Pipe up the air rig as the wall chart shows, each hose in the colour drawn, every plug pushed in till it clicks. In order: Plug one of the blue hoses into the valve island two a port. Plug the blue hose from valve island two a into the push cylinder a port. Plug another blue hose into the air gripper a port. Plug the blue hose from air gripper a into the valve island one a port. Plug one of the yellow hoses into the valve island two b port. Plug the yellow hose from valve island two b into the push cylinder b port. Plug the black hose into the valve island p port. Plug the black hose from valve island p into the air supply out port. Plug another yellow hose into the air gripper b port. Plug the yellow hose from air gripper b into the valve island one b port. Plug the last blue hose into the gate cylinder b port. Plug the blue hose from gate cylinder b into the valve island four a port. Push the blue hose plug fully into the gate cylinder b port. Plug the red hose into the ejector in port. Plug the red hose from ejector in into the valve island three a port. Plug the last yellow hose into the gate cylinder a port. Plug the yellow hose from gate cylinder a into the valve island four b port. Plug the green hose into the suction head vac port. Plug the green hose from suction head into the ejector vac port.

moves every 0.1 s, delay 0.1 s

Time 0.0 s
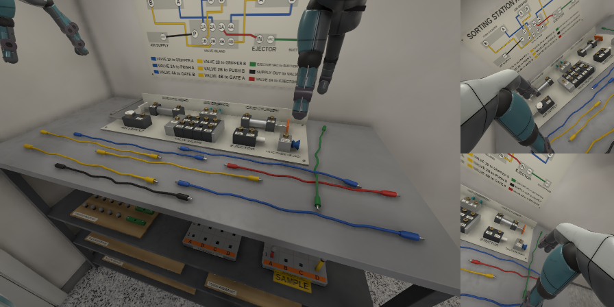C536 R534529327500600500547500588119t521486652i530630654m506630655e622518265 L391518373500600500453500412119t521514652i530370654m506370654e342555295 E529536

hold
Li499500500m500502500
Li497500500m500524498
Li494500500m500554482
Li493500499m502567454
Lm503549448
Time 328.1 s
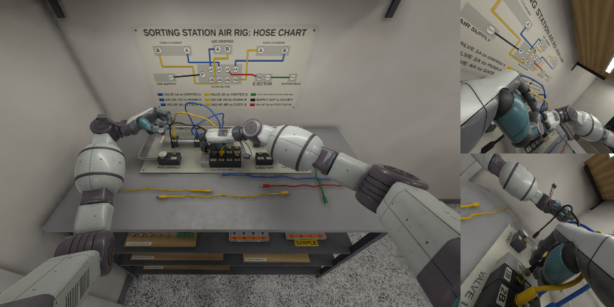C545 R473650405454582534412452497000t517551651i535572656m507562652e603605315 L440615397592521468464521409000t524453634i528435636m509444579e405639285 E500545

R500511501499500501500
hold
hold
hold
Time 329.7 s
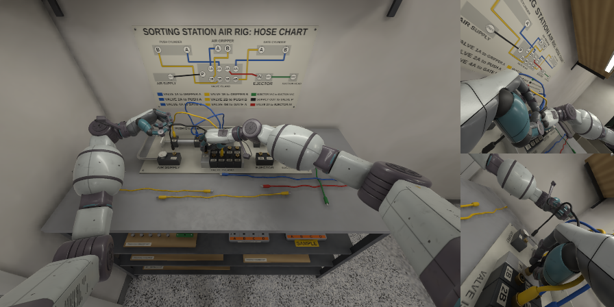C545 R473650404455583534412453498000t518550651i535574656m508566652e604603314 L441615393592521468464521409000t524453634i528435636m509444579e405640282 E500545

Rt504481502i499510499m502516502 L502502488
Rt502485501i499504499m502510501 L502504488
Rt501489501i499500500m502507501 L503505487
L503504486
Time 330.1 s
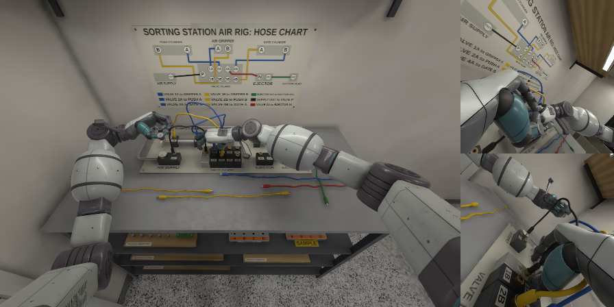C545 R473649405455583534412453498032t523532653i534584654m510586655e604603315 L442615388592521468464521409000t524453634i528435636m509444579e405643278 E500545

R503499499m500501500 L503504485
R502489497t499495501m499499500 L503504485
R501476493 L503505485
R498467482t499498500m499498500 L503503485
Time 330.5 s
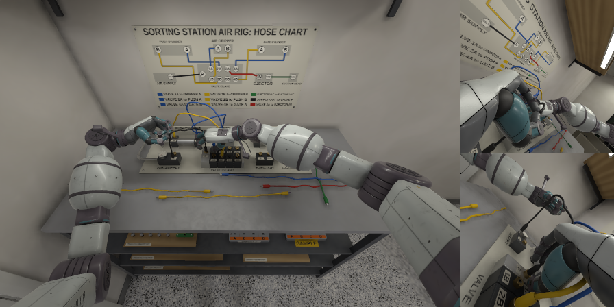C545 R472647403454582534412452498036t523529654i533583655m510587655e604603314 L443617382592521468464521409000t524453634i528435636m509444579e405646272 E500545

R496467469500499500500t499500500m499498500e522471502 L503503485
R493476462502498499500t499502500m499498500 L503504485
R492485462504496497500t499504500 L502504486
R492494465507494494500t500505499m500499500 L502504488
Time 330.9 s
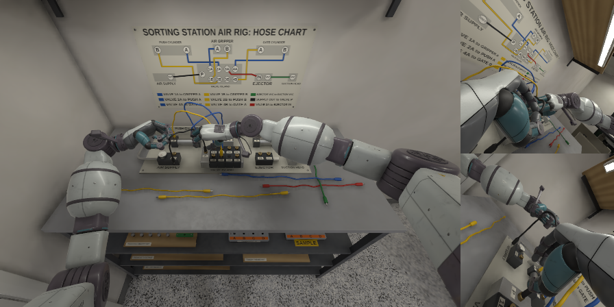C545 R470635392455582535412453496034t522529654i533583655m509584655e611592316 L443618377592521468464521409000t524453634i528435636m509444579e405649267 E500545

R493496470510492492500e508475506 L502504489
R492496471512491491500 L502503490
R492497469512491491500m500499500 L502503490
R492497468512491491500 L501501490
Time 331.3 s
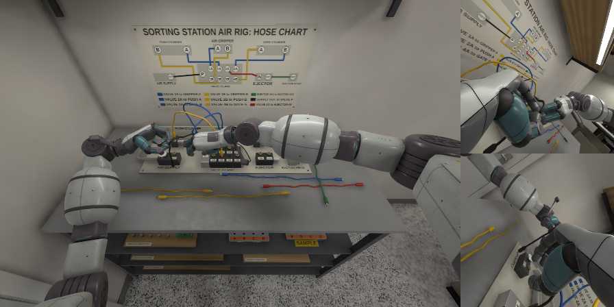C545 R467634379460581543408465480030t522533653i533583655m509583655e615582318 L444619372592521468464521409000t524453634i528435636m509444579e406651262 E500545

R493497469512491491500 L501502491
R493498472511492492500 L501502492
R493498475510493493500 L501501493
R495499479508495494500 L501501493
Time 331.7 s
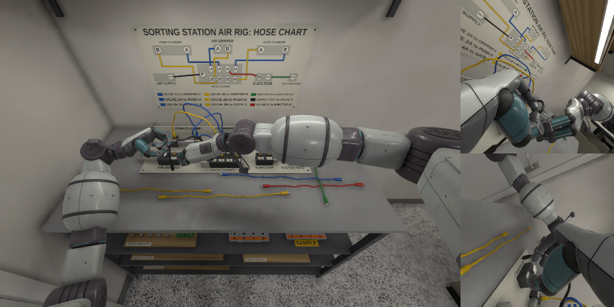C545 R464632368464577553409481464029t522533653i533583655m509582655e615578319 L445619369592521468464521409000t524453634i528435636m509444579e406652259 E500545

R496499484506496495500e497496503 L501502494
R498500491
R499500497 L500500499
hold
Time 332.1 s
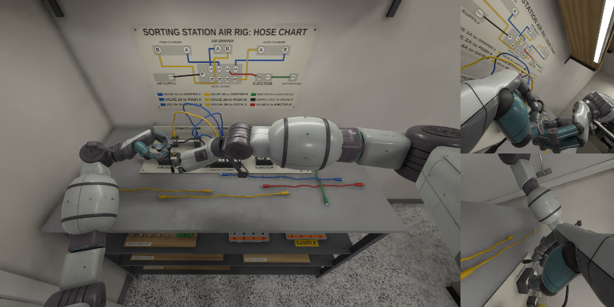C545 R463632362465574557409489459029t522533653i533583655m509582655e614577320 L445620367592520468464521409000t524453634i528435636m509444579e406653256 E500545

hold
hold
R498501499t500499500i500501500m500501500
R489504497502499501500t500497500i500503500m500503500
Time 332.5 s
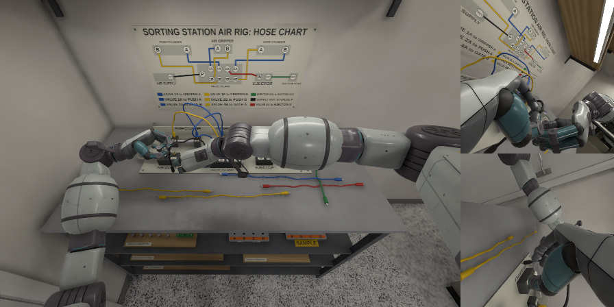C545 R463632362465575557409489459029t522533653i533583655m509582655e614577320 L445620367592520468464521409000t524453634i528435636m509444579e406653256 E500545

R478509494503499502500
R469514491504500503500
R466516492504500503500
R467518501504500503500
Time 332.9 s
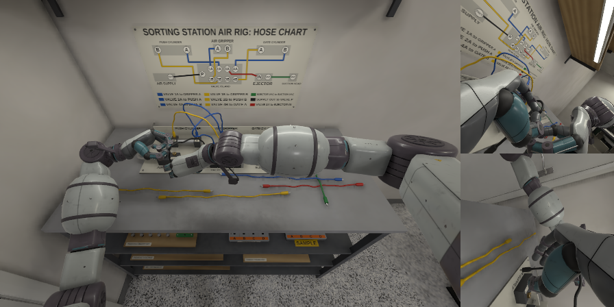C545 R453636360463571559410488458035t522530653i533586655m509585655e609585320 L445620367592520468464521409000t524453634i528435636m509444579e406653256 E500545

R472519512503500502500
R480519520502500502500
R488517523
R494513520
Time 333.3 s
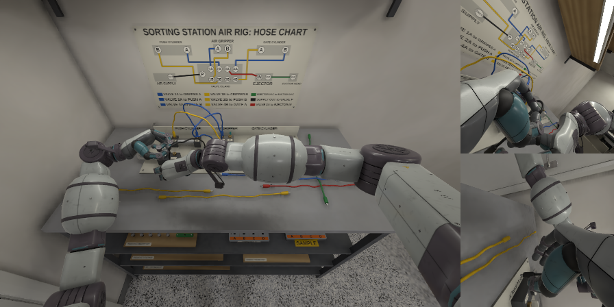C545 R443643365461568561411487457035t522530653i533586655m509585655e598593322 L445620367592520468464521409000t524453634i528435636m509444579e406653256 E500545

R496509516
R498505508
R499502503
hold
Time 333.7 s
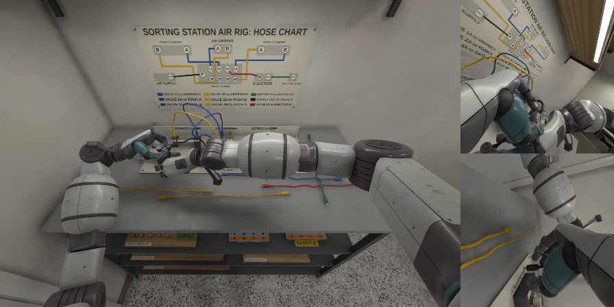C545 R441646370460568561411487457035t522530653i533586655m509585655e594591324 L445620367592520468464521409000t524453634i528435636m509444579e406653256 E500545

hold
hold
R500500500499500499500t500501500i500498500m500498500
Rt500505500i500495500m500495500
Rm500495500
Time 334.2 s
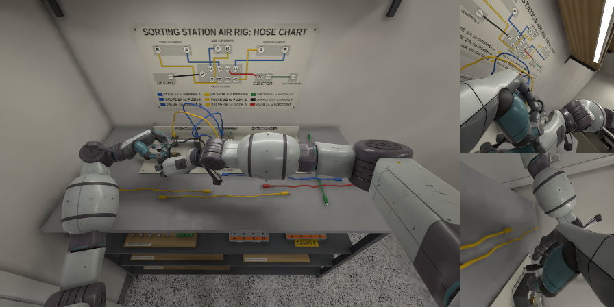C545 R441647370461569561411487457035t522530653i533586655m509585655e594591325 L445620367592520468464521409000t524453634i528435636m509444579e406653256 E500545

R500501500i500495500m500495500
Rt500503500i500495500m500495500
Rt500503500i500495500m500495500
Ri500495500m500495500
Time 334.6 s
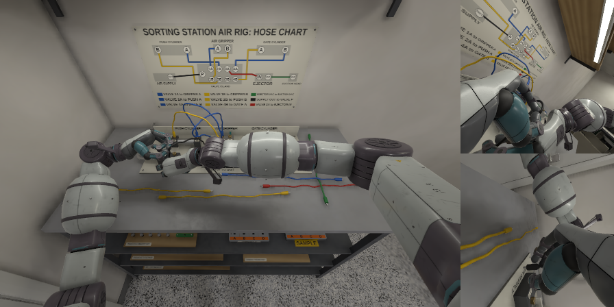C545 R441646371461569561410487457023t522535653i533579655m509579655e594591325 L445620367592520468464521409000t524453634i528435636m509444579e406653256 E500545

Rt499503500i500495500m500495500
Rt499503500i500494500m500495500
Rt500504501i500494500m500495500
Rt500504501i500494500m500495500
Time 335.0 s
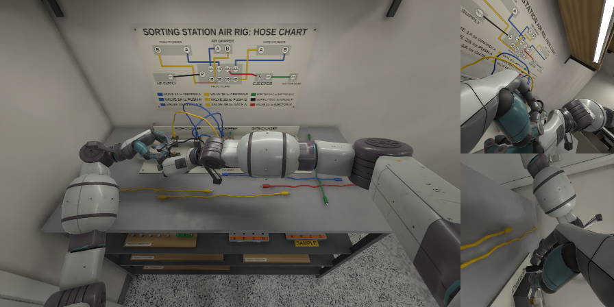C545 R441647371461569561410487457014t521539653i533573655m509572655e594591325 L445620367592520468464521409000t524453634i528435636m509444579e406653256 E500545

Rt500505500i500494500m500495500
Rt500503499i500498499m500499499
Rt501511497i499495498m500497498
Rt503519494i498491496m500494496
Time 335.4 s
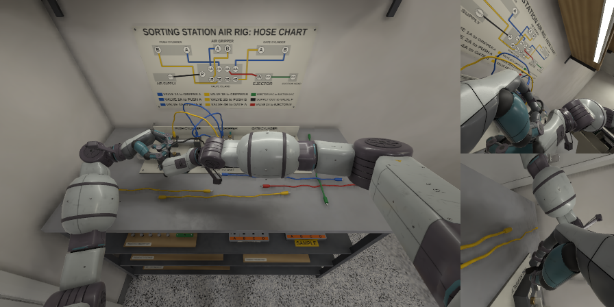C545 R441646371461569561410487457006t520541654i534569656m509567655e594591325 L445620367592520468464521409000t524453634i528435636m509444579e406653256 E500545

Rt504524492i497487495m499491496
Ri497486494
Rt505521493i497483494
Rt505521492i497485494m500496498
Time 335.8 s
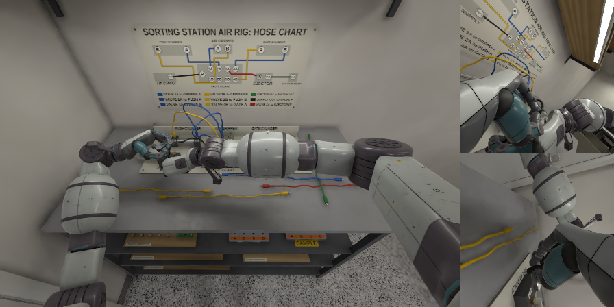C545 R441647371461569561410487457000t519547652i534570655m508561651e594591325 L445620367592520468464521409000t524453634i528435636m509444579e406653256 E500545

Ri496485495 Lt504477485
Rt505518494i496487496m500496499 Lt502487493i502511492m500501503
Rt505514496i497488496m500498500 Lt500509503i498488503m500502509
Rt505516495i497487495m500497499 L499499500t498522505i495471505m500501509
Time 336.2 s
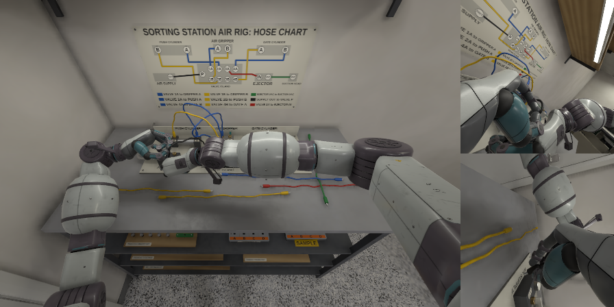C545 R441646371461569561410487457000t518547652i535570656m508561651e594590325 L445620367592520468464521409000t525453634i529435636m509444579e406653256 E500545

Rt505519494i496486495m500496498 Lt495525504i491467505m500500508
Rt505521493i496485495m499495498 L498499501t496520503i491471502m499500507
L497500501t499510501i496489500
L491499500t501504501i499500500
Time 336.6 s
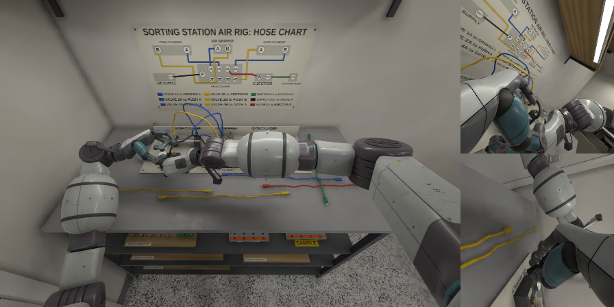C545 R441647371461569561410487457000t518547653i535569656m509560652e594590325 L445620367592520468464521409032t522476639i523403641m509446590e405653257 E500545

Rt505518494i496486495m500496498 L484498500t500501500i500505500
Rt505511497i497489496m501499500 L474497500t501500500i501504500
R499500500500501500500 L466498500
R498498502498505500500 L457499499i500501500
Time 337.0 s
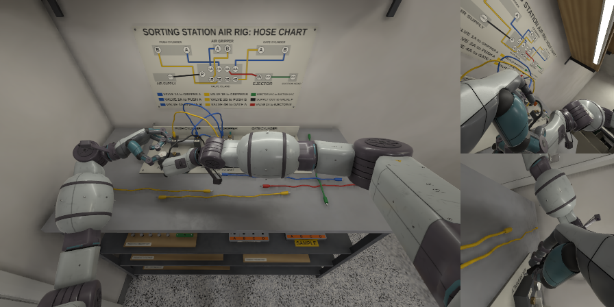C545 R441647371461569561410487457000t518547653i535569656m508560652e594591325 L439619367592520468464521409035t522480640i523403641m508446593e402652257 E500545

R496496503495510501500t504513496 L454501498500500502500
R496493505494514502500t504515496i496488496m499497499 L464501498501498508500
R495492506493517503500t504518494i496487495m499496498 L478502497503496514500
R496490507493518503500t505520493i496485494m499495497 L487502496503495518500
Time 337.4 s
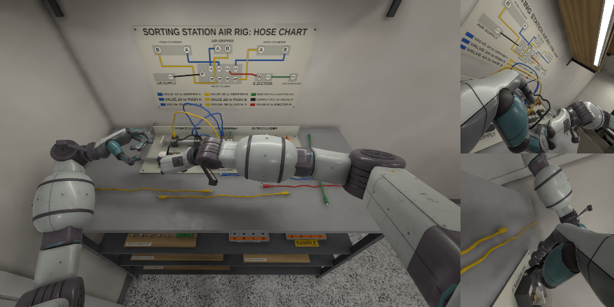C545 R440645372467572561406484469000t518546653i535569656m509560653e592600321 L422619366592524469464520409035t523480640i523404641m508446593e393647257 E500545

R496491507493519503500t505522492i496484494m499494497 L488503496503495519500
R496491508493519503500t506524491i496483494m499493496 L488503497504495519500
R495492508492519503500 L488505497504495518500
R495491508492519503500 L488506496503495518500e484492488
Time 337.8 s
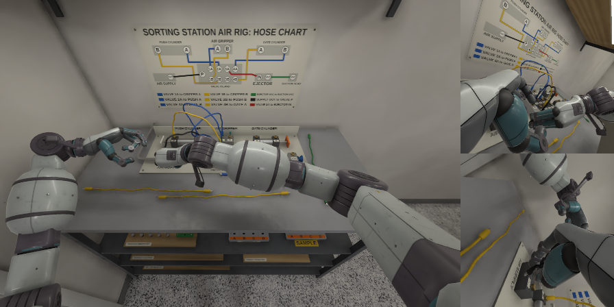C545 R439642375480578559403477496000t518547653i536568656m508560652e585613316 L416621365584549477466515407035t523480640i523404641m508446593e384643253 E500545

R495491507493519502500 L488506496503495518500
R495492508493519502500 L489506496504495518500
R495493508493519502500 L489507496504495518500
R496494508493519502500 L489507496503495519500
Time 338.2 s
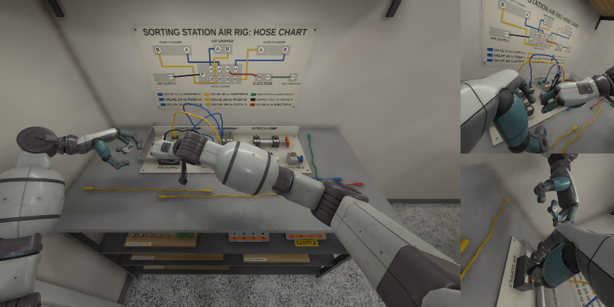C545 R438639378491585553406475524000t518547653i537567656m508560652e575621313 L410625364570569485469511405035t523480640i523404641m508446593e377640247 E500545

R496493509493519502500 L489506496503495519500
R496495509492519503500e472506500 L490508496503495518500
R496496510492519503500 L490510496504496518500
R496497516494516502500 L484514495504495518500
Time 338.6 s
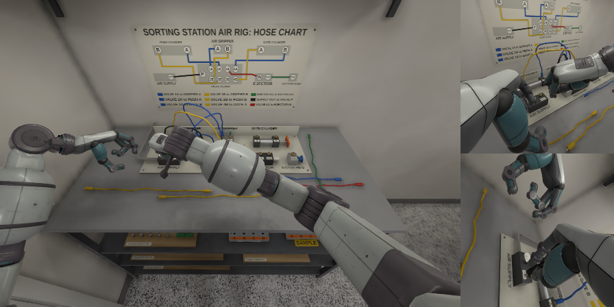C545 R437637381501590543417476551000t518547653i537567656m508560652e564625311 L405629363550586493474507404035t523480640i523404641m508446593e371636242 E500545

R496499523496513501500 L478518495504495518500
R497506530498507500500 L474524494503495518500
R498512534 L473527495503495518500
R500514531 L475526495503496517500
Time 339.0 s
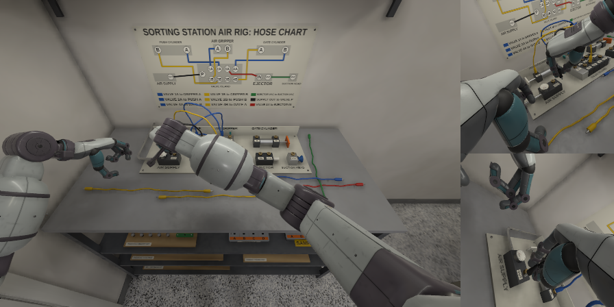C545 R436637389506593536429479567000t518547653i537567656m508560652e554624312 L396637361527596500479506402035t523480640i523404641m508446593e366633234 E500545

R500511523 L479523496503496515500e499501482
R500506512 L483519496502497513500e501502486
L487514497502497510500
Rt505518494i495488495m500496498 L492508498
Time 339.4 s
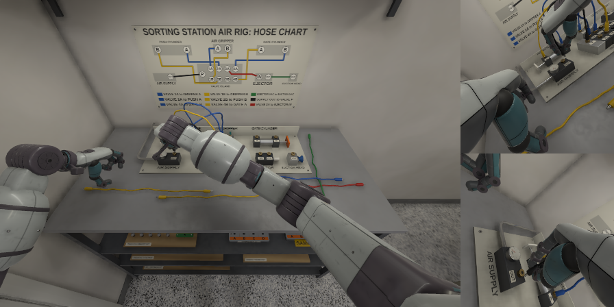C545 R435642399506593535429479567000t518547653i537567656m508560652e552622314 L386646359506600504483505402035t523480640i523404641m508446593e365633226 E500545

Rt505511497i496491497m501499500
L500500500500500501500
hold
Ri496489496
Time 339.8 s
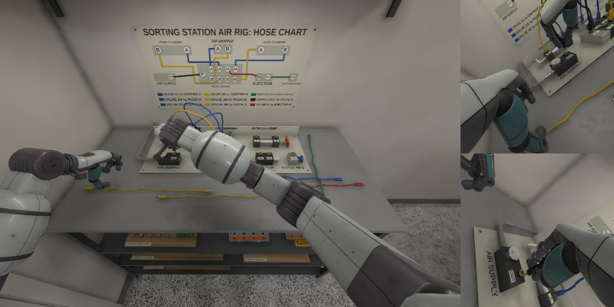C545 R436642399506593536429479567000t518547653i536569656m509560653e552623314 L383648359501600505484505401035t523480640i523404641m508446593e365633225 E500545

hold
hold
Rt504513496i497488496m499498499
Rt504515496m499497499
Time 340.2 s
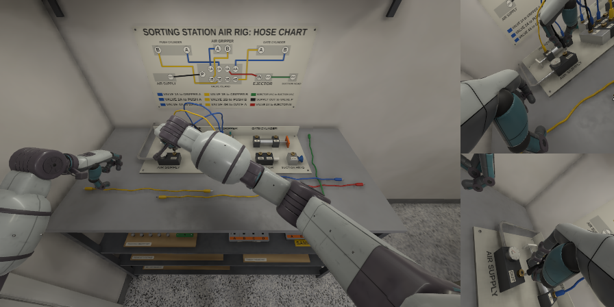C545 R436642399506593536428479567000t518546653i535569656m509560653e552623314 L383648359500600505484505401035t523480640i523404641m508446593e365633225 E500545

Rt504518494i496486495m499496498
R500501498502501503500t504513496i496488496m500498499
R500503496506501506500i497489496
R500506494508500508500i497488496
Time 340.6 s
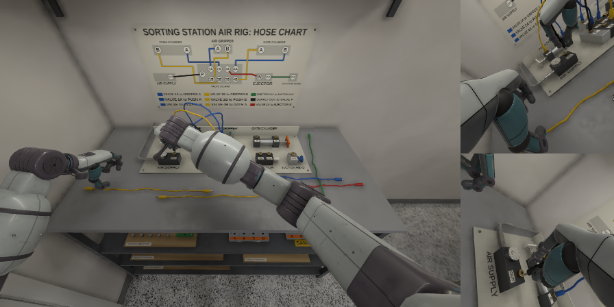C545 R435642399505593537429477567000t518547653i535569656m508560653e553623313 L383648359500600505484505401035t523480640i523404641m508446593e365633225 E500545

R500506494508499508500t505516495i496487495m500496498 L500500500
R500504497506500506500t505518494i496486495m499495498
R500504501t505521493i495485495m499494497
R499503503t505518494i496486495m499496498
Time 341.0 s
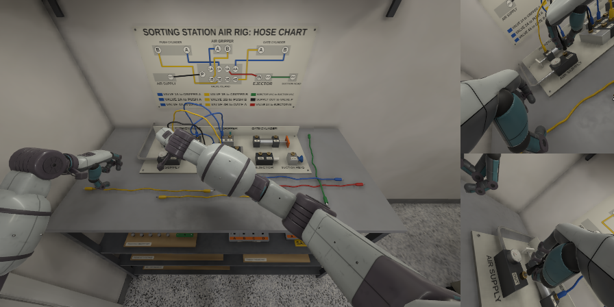C545 R435644398496589546432464564000t518546653i536568656m509560653e557630307 L383648359501600505484505401035t523480640i523404641m508446593e365633225 E500545

R499503504t504513496i496489496m500498499
R499502503t505515496i496488496
R500501503m500497499
R500502503
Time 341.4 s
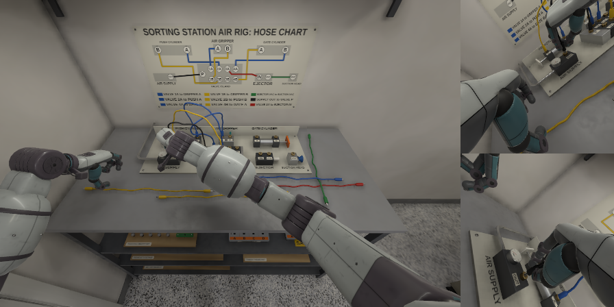C545 R435645399495588546432463564000t518546653i535568656m508560653e556630307 L383648359501600505484505401035t523480640i523404641m508446593e365633225 E500545

R500502503t504513496i497488496m500498499
R500502503m500497499
R500503503t505516495i497487495m500496498
R500503504t505518494i496486495m499495497
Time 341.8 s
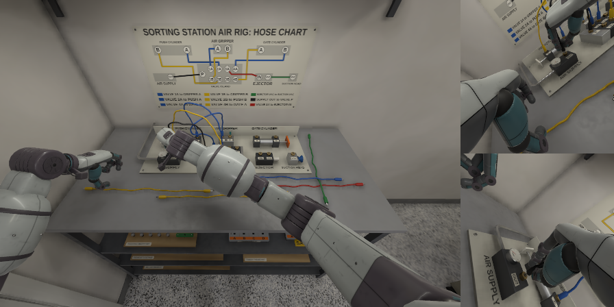C545 R435645400495588547432463564000t518546653i536568657m509560653e556630307 L383648359500600505484505401035t523480640i523404641m508446593e365633225 E500545

R500500500t505521493i495485495m499494497
Rt505523492i495484494m499493496
hold
hold
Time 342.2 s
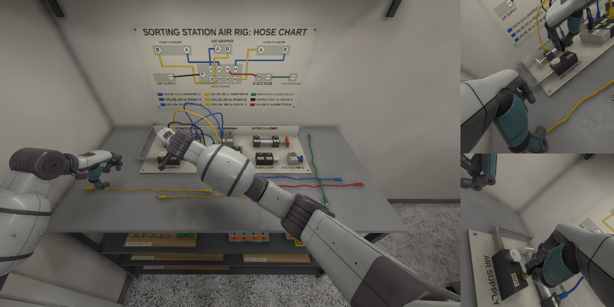C545 R434645400495588546432463564000t518546653i535568656m509559653e556630307 L383648359500600505484505401035t523480640i523404641m508446593e365633225 E500545

hold
hold
R500502501
R500503502
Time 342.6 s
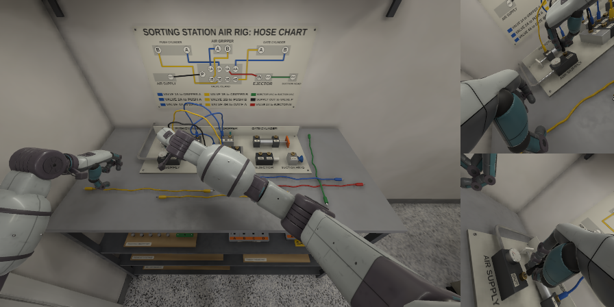C545 R435645400495588546432463564000t518546653i536567656m509559653e556630307 L383648359500600505484505401035t523480640i523404641m508446593e365633225 E500545

R500504502t506524491m499493496
R500504502t506526491i494484494m499492496
R501506501
R501507500
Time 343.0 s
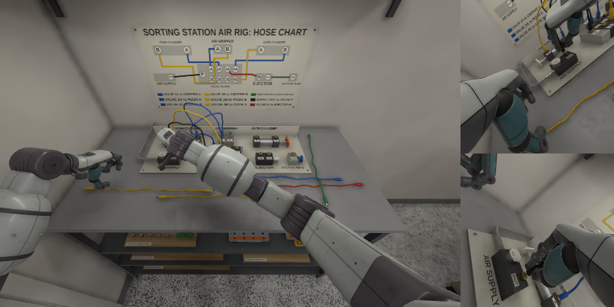C545 R434646401495588547432463564000t518547653i536567656m509560653e555630307 L383648359500600505484505401035t523480640i523404641m508446593e365633225 E500545

R501507500500500500500t506526490i494483493
hold
hold
hold
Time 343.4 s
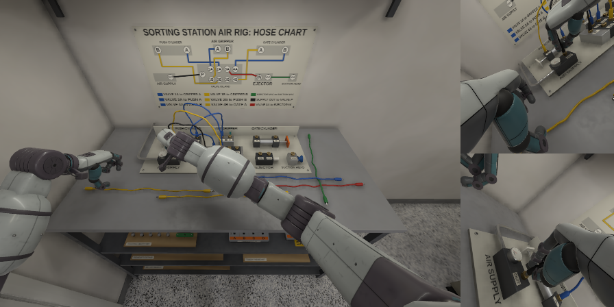C545 R434647400495588547433462564000t518547653i535568656m510560653e556631307 L383649359500600505484505401035t523480640i523404641m508446593e365633225 E500545

R500505499506500499500t507532487i494479492m497488494
R500506497510500499500t507533486i494478491m497488493
R500508497508500500500t507534486i494477491
R500510500503500501500
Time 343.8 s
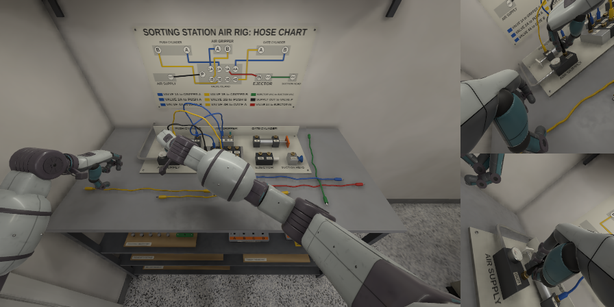C545 R434647400495585552432459561000t519547653i534569657m511559653e556633305 L383648359500600505484505401035t523480640i523404641m508446593e365633225 E500545

R501512502500500502500
R501514503500500502500
R501516503499500502500
R501517503
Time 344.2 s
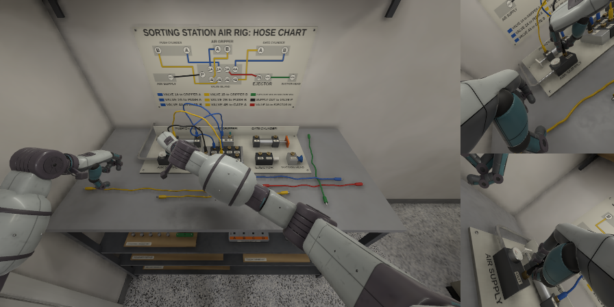C545 R434647400493583555433455559000t518547653i534569657m510559653e557635303 L383648359500600505484505401035t523480640i523404641m508446593e365633226 E500545

R501517504499500501500
hold
hold
hold
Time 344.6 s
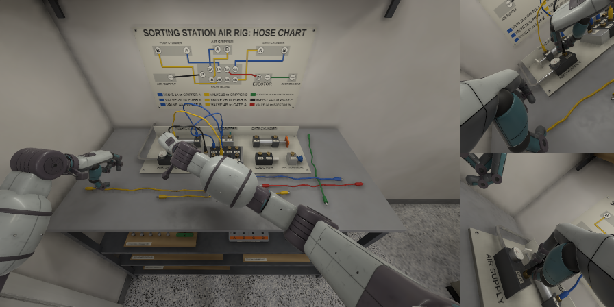C545 R435649400490583555434453559000t518548653i534569657m510560653e557636302 L383649359500600505484505401035t523480640i523404641m508446593e365634226 E500545

R500505503t507533486 Lt501498497i501502497
R500499503t506522491i498488496m498494496 Lt501495494i502505494
R500499503t504502498i499501498m499509500 Lt501492494i502508494
R500499503t503487500i499512498m500518502 Lt500490496i501510497
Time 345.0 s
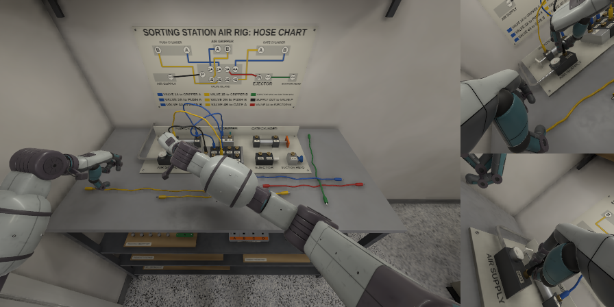C545 R435648399491584554434454560000t518547653i535569657m510560653e558636302 L383649359500600505484505401031t524478637i524406638m508446593e365633225 E500545

Rt503485500i498508497m501519501 Lt500491499i501510500
Rt503484501i500516499m499520501 Li500505500
Rt501493500i500507499m499510500 Li500505500
Rt500499500i500503500m499503500 Lt500501500i500504500
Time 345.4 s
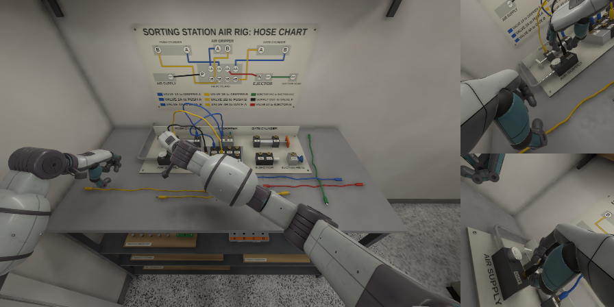C545 R435648400491583555434454560026t521534653i534580654m510580654e558635302 L383648359500600505484505401015t524467633i526417636m508446593e365633225 E500545

Lt500500499
R499499499500499500500m500498500 Lt500498500
R499490498500495500500t500501500 Lt500496500
R497480497499489500500 Lt500499500i500502499
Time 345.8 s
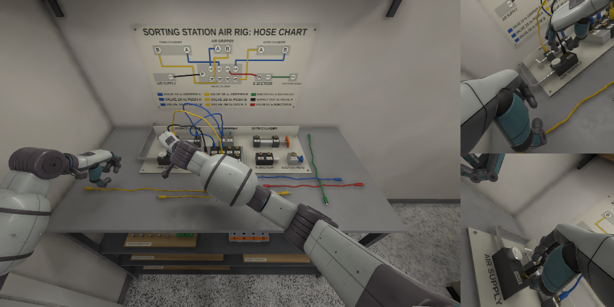C545 R435648400491583555434454559030t521533653i534583654m509583654e558635302 L383648359500600505484505401012t524466633i526421636m508446593e365633225 E500545

R495475494499484500500e523471526 Lt501497498i501504498m501500497
R491476490499481500500e525467527 Lt500499500i500500499m500499500
R488481485499480500500e523467525 Li500498500
R486485480499480501500e520468523 Lm500500502
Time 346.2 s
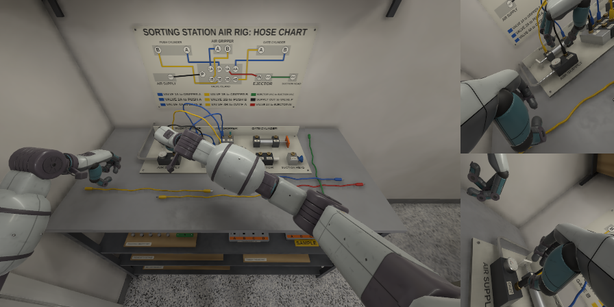C545 R432638397481583552423454545029t522533653i534583654m509583654e565626310 L383648359500600505484505401008t524463632i527423634m509446591e365633225 E500545

R489487471498484501500 Li500499501
R495487462498489500500
R504486457498492493500
R515485459497492487500
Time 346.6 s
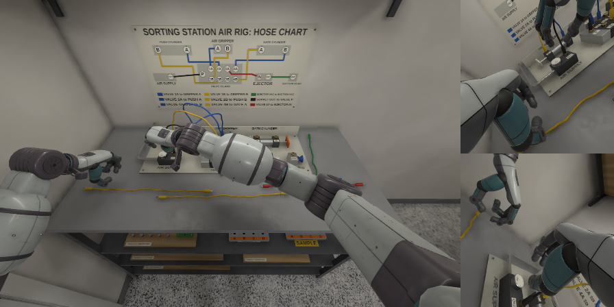C545 R427632385470584546415455528029t522533653i534583654m509583654e573617316 L383648359501600505484505401009t524463633i526421635m509446593e365633224 E500545

R529485465497493485500
R541490469496494487500
R551494478497496490500
R556495485497497493500e550478495
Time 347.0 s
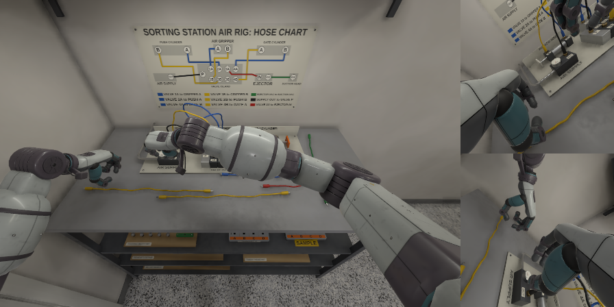C545 R438627370482589542406471520029t522533653i534583654m509583654e583607320 L383648359501600505484505401009t524463633i526421635m509446593e365633225 E500545

R558497490498498495500e552479490
R559497491498498496500
R558498491498498496500
R558497491498499496500
